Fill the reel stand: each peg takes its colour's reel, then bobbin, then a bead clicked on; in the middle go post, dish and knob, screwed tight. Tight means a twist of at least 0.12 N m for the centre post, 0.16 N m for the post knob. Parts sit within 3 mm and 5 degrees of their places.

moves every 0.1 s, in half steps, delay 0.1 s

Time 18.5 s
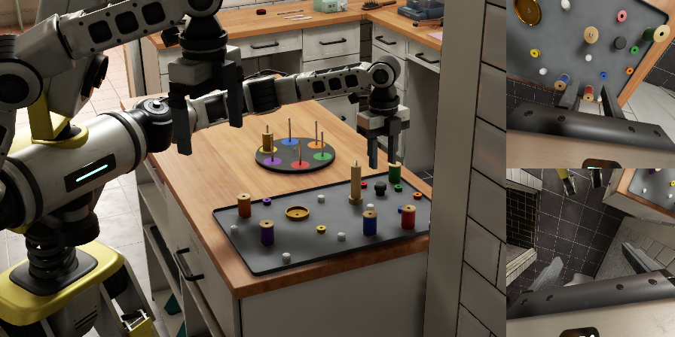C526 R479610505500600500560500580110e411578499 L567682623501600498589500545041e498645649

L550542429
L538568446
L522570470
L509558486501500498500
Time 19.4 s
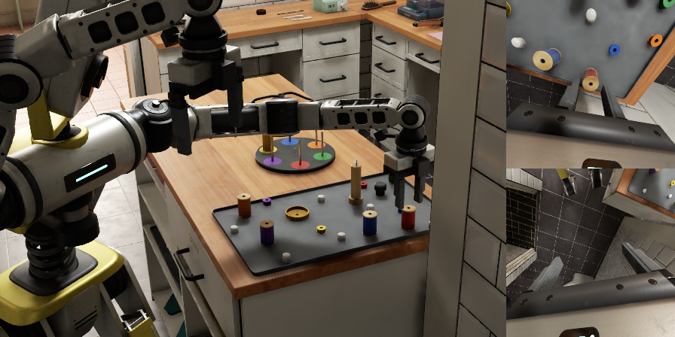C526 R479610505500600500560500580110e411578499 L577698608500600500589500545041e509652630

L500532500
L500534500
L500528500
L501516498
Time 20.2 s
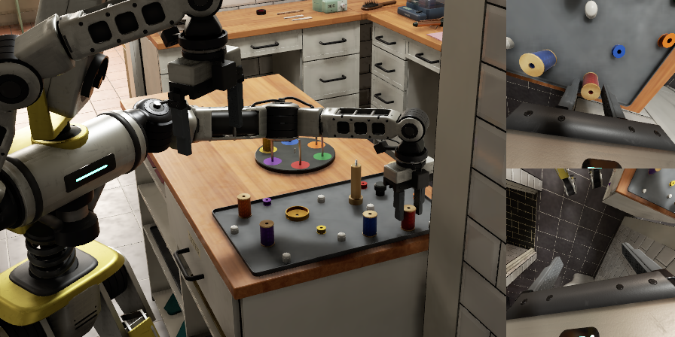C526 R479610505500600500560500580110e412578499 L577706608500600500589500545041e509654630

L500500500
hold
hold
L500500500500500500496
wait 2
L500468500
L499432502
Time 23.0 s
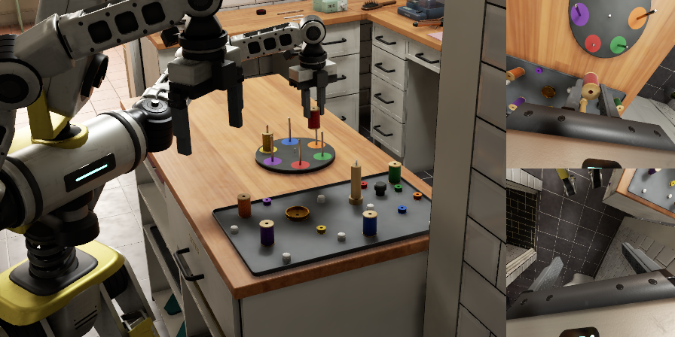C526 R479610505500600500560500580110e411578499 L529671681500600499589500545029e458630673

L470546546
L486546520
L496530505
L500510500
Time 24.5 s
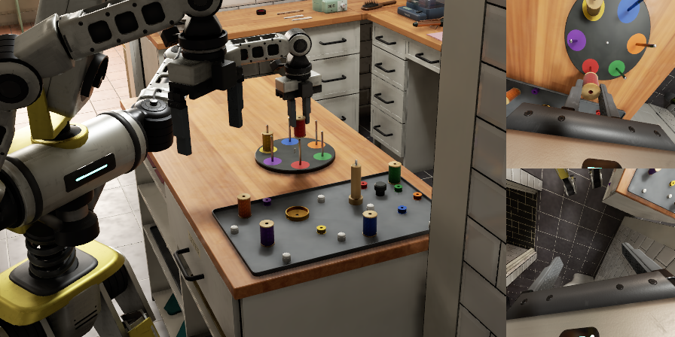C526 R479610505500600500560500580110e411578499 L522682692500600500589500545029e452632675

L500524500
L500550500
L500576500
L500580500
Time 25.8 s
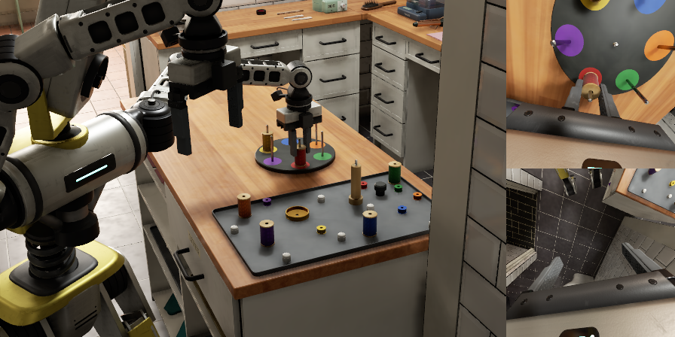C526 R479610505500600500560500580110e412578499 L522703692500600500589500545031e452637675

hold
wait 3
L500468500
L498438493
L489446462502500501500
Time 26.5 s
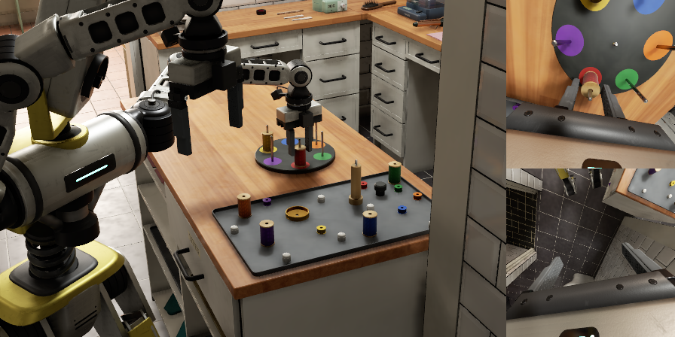C526 R480610505500600500560500580110e412578499 L522700692500600500589500545041e452637675

L482472429504498501500
L479492409503496503500e471496502
L475502401503496503500
L474508398503496503500
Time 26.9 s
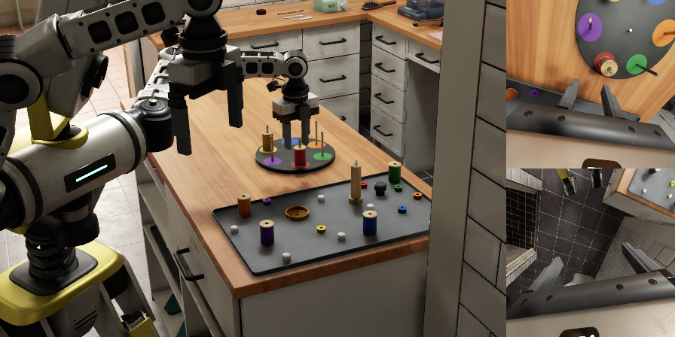C526 R479610505500600500560500580110e412578499 L518693678499600502588500547041e447634675

L474508398503496503500
L474508398503498503500
L475508397501498503500e515502499
L477508397501496503500e526506499
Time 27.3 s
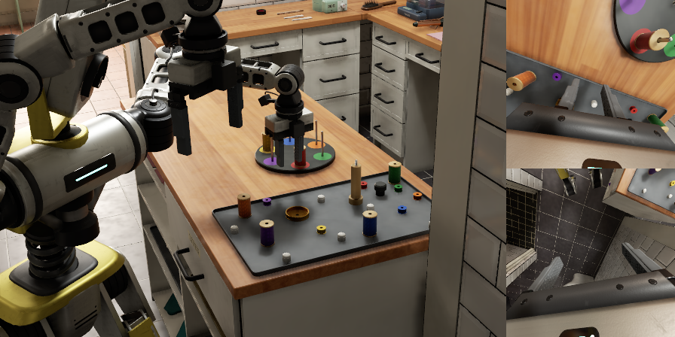C526 R479610505500600500560500580110e411578499 L512694656497600505587500549041e446632675

L476508399503496503500e537504497
L474508398503498503500e550504493
L474506398503496503500e562508489
L474506398e570512484
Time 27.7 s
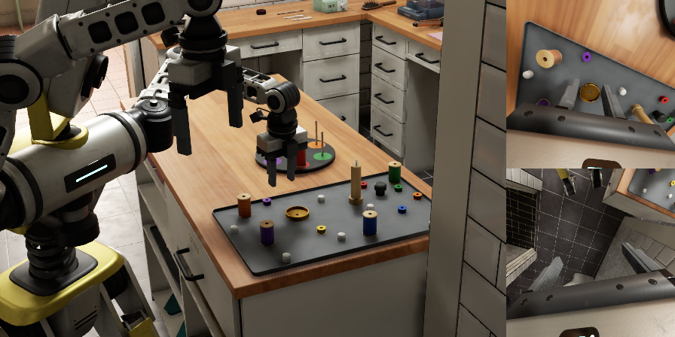C526 R479610505500600500560500580110e412578499 L507696634495600508586500551041e454633674

L474508398501496503500e582514475
L476508399503496503500e593522469
L476506404503496503500
L481504420
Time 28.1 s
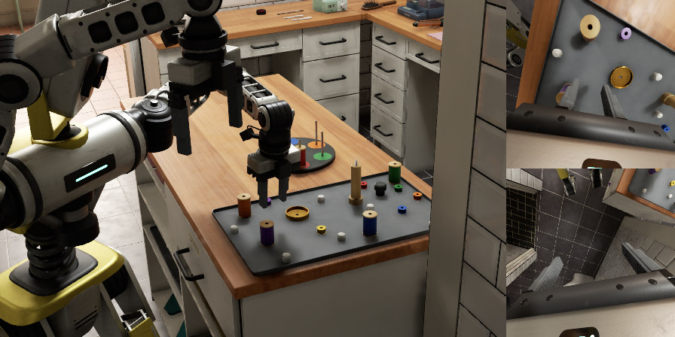C526 R479610505500600500560500580110e411578499 L501697611493599511585500553041e472637669

L485504443502498501500
L492502471
L497502490
hold
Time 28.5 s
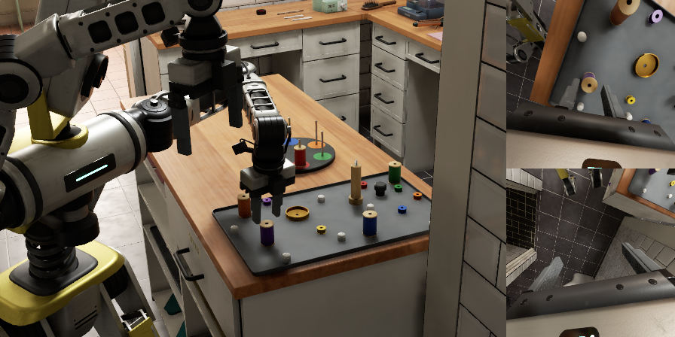C526 R479610505500600500560500580110e411578499 L498698598493599512584499554041e485640662

hold
L502516501
L502530501
L499532502
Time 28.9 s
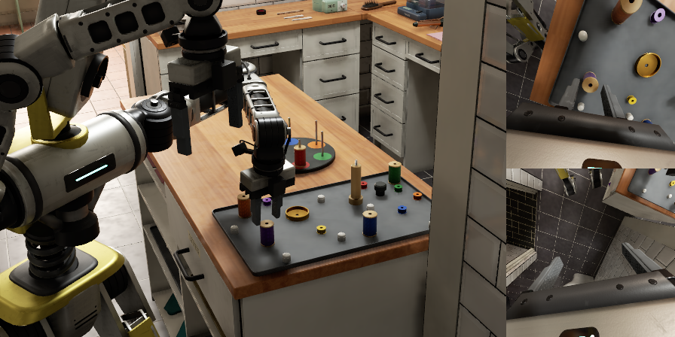C526 R479610505500600500560500580110e411578499 L498700598493599512584500554041e485640661

L499528502
L500516500
hold
hold
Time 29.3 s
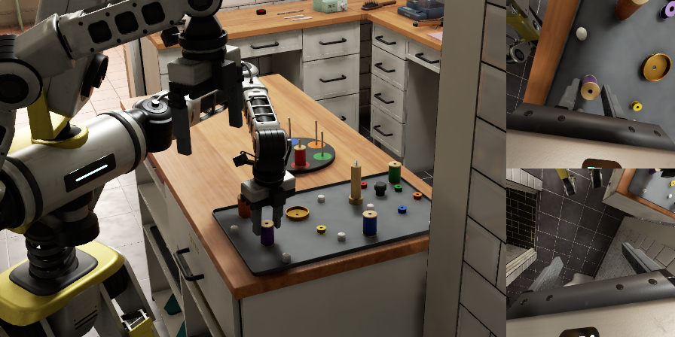C526 R479610505500600500560500580110e411578499 L498705598493599512584500554041e486641661

L500500500500500500485
hold
hold
hold
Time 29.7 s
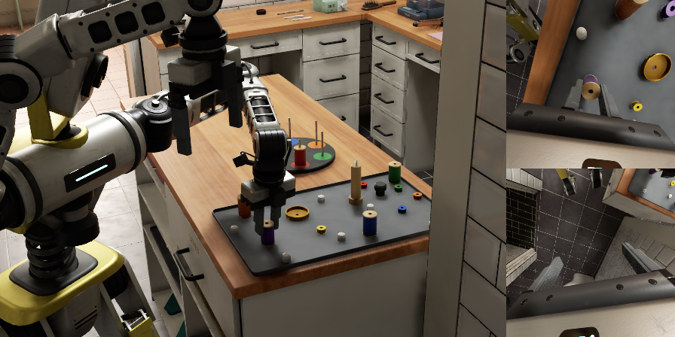C526 R479610505500600500560500580110e411578499 L498705598493599512584500554029e486641661

hold
L500500500500500500496
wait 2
L502482524500496500500
L502466552500492500500
L503466578500488500500
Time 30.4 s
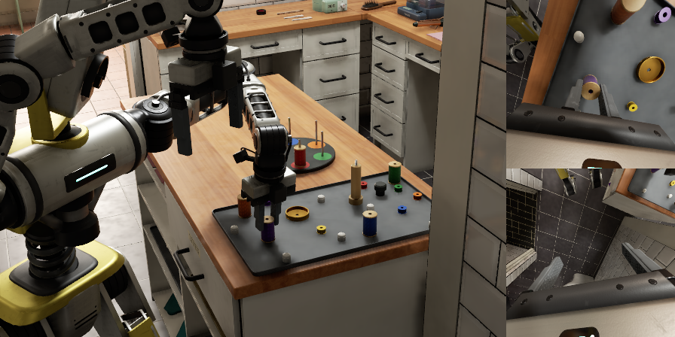C526 R480610505500600500560500580110e411578499 L498703602492599512583500556029e483640663

L503472593500486500500
L505476600500486500500e396480538
L504478602500486500500
L504480602500484500500
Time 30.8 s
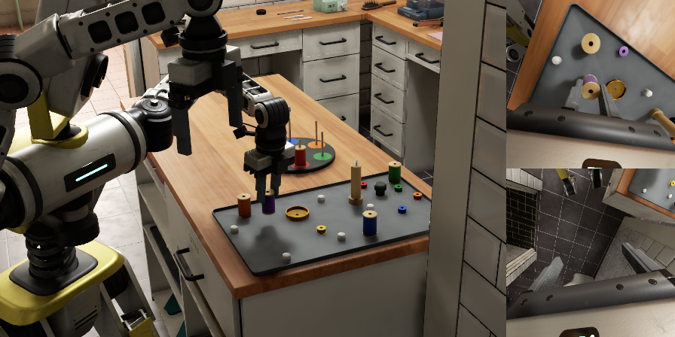C526 R479610505500600500560500580110e411578499 L499697622491599510577500564029e462634672

L504480602502484501500
L505480600502486501500
L504480602502486501500e444496502
L504480602502486501500e455500500
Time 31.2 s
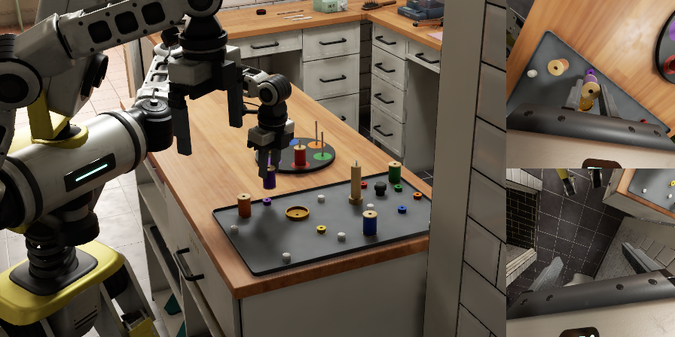C526 R479610505500600500560500580110e411578499 L500692645490599509569500573029e445630675

L505480600500484500500e467496498
L505480600500484500500e473492498
L505480600503486499500e485498499
L504480602503486499500
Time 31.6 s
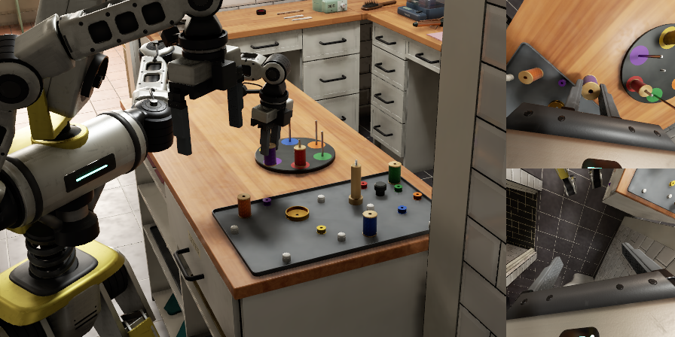C526 R479610505500600500560500580110e412578499 L501688667489599507559501580029e437630675

L505480600502486501500
L505480600502484501500
L505480594501486498500
L503484576501490498500
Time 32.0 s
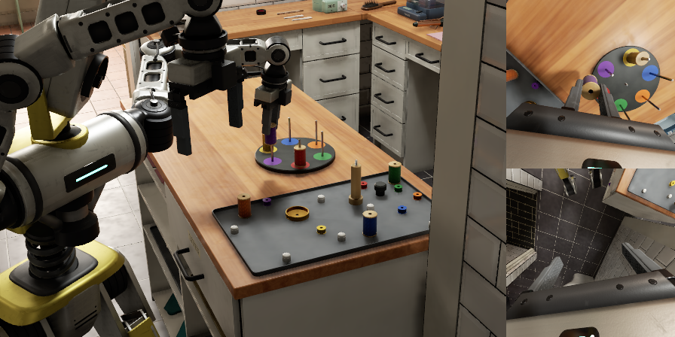C526 R479610505500600500560500580110e411578499 L502683690488599506550501587029e437629675

L502488556502492501500
L504494529
hold
L500500500
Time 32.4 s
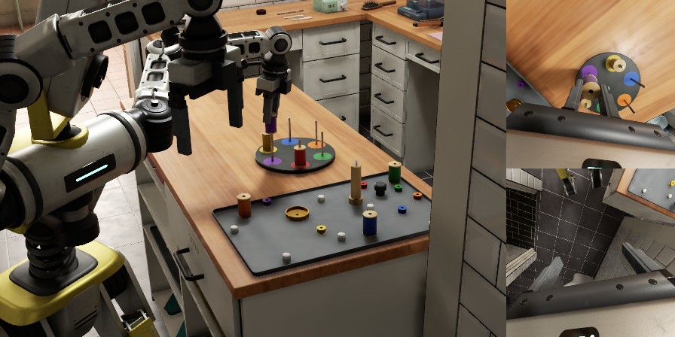C526 R479610505500600500560500580110e411578499 L503681700487599506546500589029e441628675

hold
hold
hold
L502506501
L502514501
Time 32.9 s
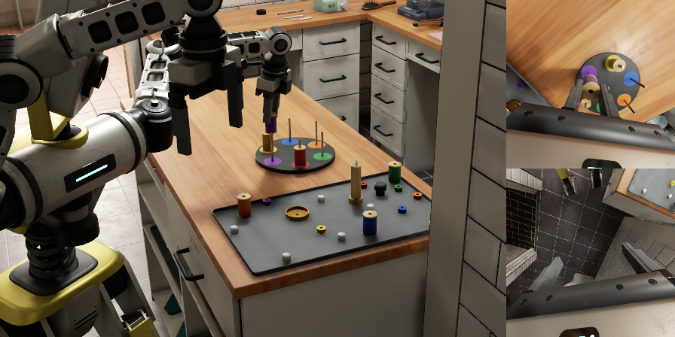C526 R479610505500600500560500580110e411578499 L502681700488599506546500589029e440628675

L501518498
L501524498
L500548500
L500574500
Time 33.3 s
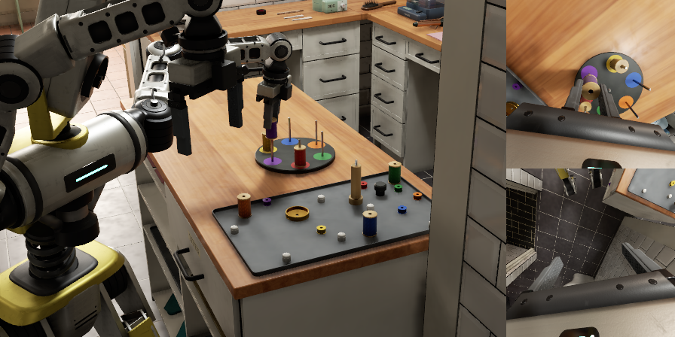C526 R479610505500600500560500580110e412578499 L503689700487599506546500589029e441631675

L502580501
L500568500
L500540500
hold
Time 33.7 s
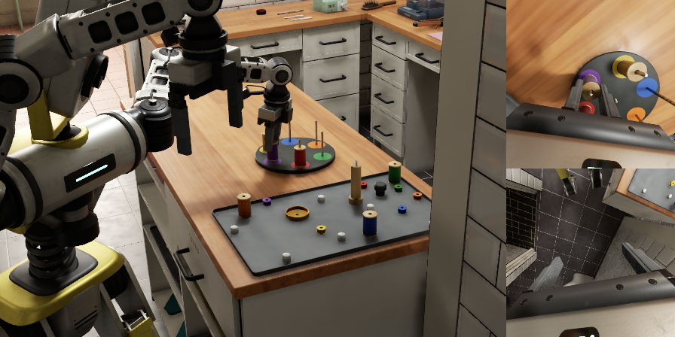C526 R479610505500600500560500580110e411578499 L503702700487599506546500589029e442634676

hold
hold
L500500500500498500512
hold
L500500500500500500500
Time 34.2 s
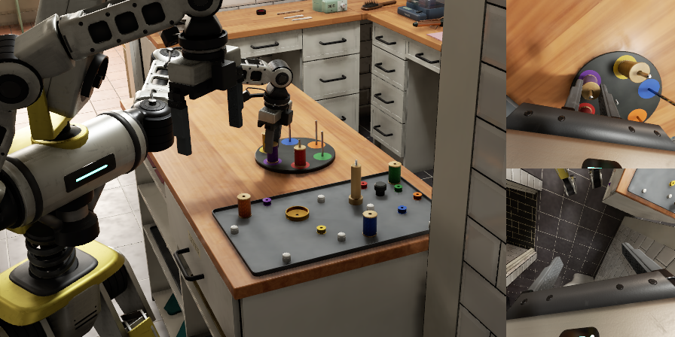C526 R479610505500600500560500580110e411578499 L503703700488599506545500589031e442635676

hold
hold
hold
L500468500
L502438494e492490499
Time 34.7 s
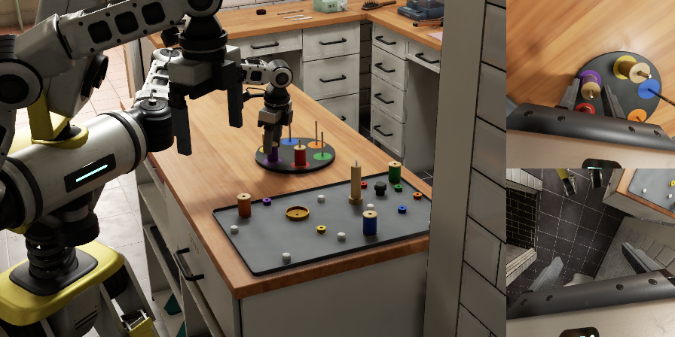C526 R479610505500600500560500580110e411578499 L503702700487599506545500589041e442635676

L517446466499494497500e496492499
L537472435496488492500
L550492414495484492500
L550502408495482490500
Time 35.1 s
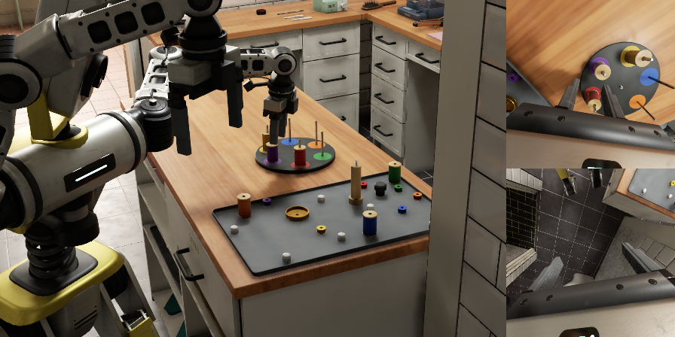C526 R479610505500600500560500580110e411578499 L508692690491600504540500592041e442633675

L552506406495482490500
L552506406495482490500
L553506405496482488500
L552506406498484489500e542516497
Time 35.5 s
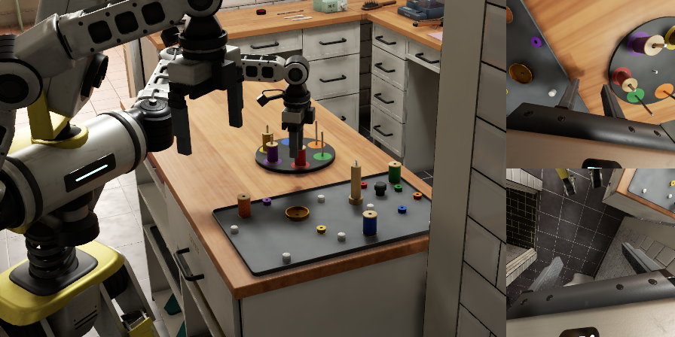C526 R479610505500600500560500580110e411578499 L520694669499600501527500596041e448634675

L552506408498484489500
L552508408496482488500
L552508408498482489500
L552506406498482489500
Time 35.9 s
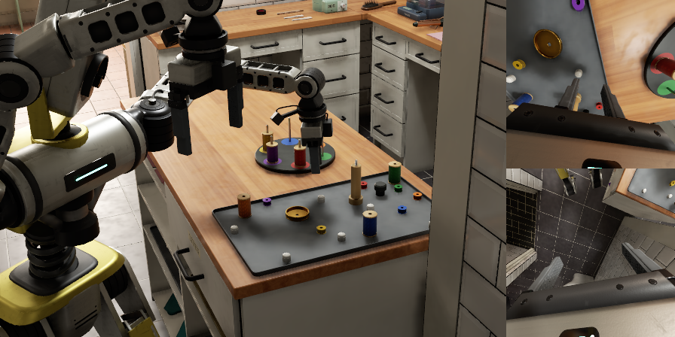C526 R479610505500600500560500580110e411578499 L531695648507600499514500599041e458636674

L552506406498482489500
L552506408498482489500
L551506410500482489500
L553504409500482489500
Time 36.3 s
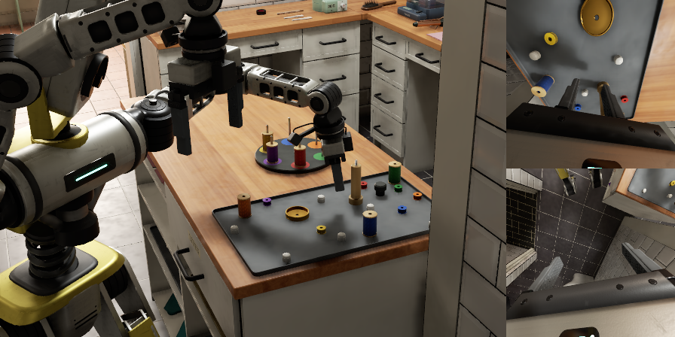C526 R479610505500600500560500580110e411578499 L542696628516599500500500600041e472638669

L553504411500482489500
L550506414500484489500
L539504429502486490500
L528504449501490492500
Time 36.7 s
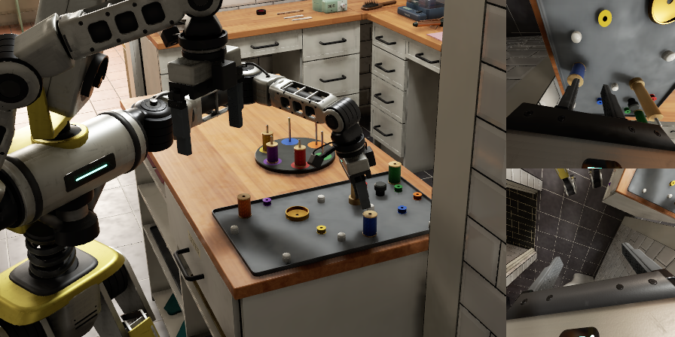C526 R479610505500600500560500580110e411578499 L554698607524597504486500599041e491642657

L514502473
hold
L500498500
hold
L500502500
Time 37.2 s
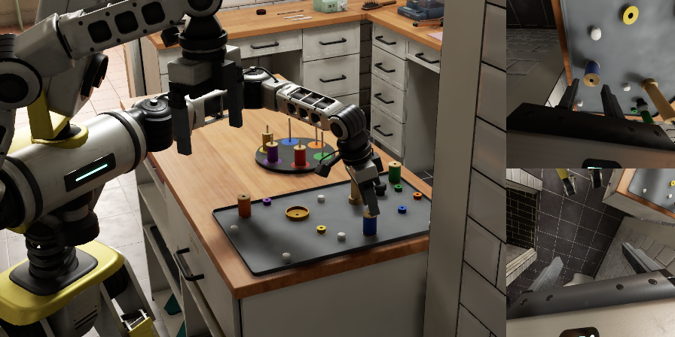C526 R479610505500600500560500580110e411578499 L556698603526597504484500599041e493643654

L500516500
L499530502
L499534502
L500528500
